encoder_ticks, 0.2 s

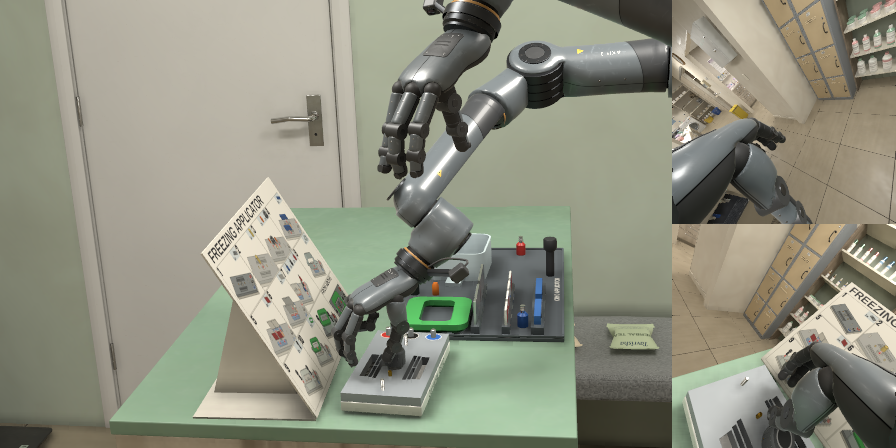R joints 87 33 -103 68 -124 33 -111, 678 3 70, 13 4 -99, 96 24 14, 40, tips 18 22 123, 26 79 125, 6 79 125, -13 40 66. L joints 101 82 -73 83 -106 97 -117, 602 337 462, 0 0 -100, -71 -70 0, 96, tips 17 13 122, 29 -106 123, 6 -107 125, -18 -107 121. Torso joints 760. Camera 683 1516 748, 2 -96 -29, -100 0 -7
3038,2420,879,2824,643,2418,780,40,18,22,123,26,79,125,6,79,125,-13,40,66,3202,2981,1223,2994,844,3147,717,96,17,13,122,29,-106,123,6,-107,125,-18,-107,121,760

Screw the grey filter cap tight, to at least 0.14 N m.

3034,2419,877,2803,661,2405,753,44,15,18,124,26,78,125,6,80,125,-13,41,66,3202,2979,1223,2994,843,3148,717,96,17,13,122,29,-106,123,6,-107,125,-18,-107,121,760
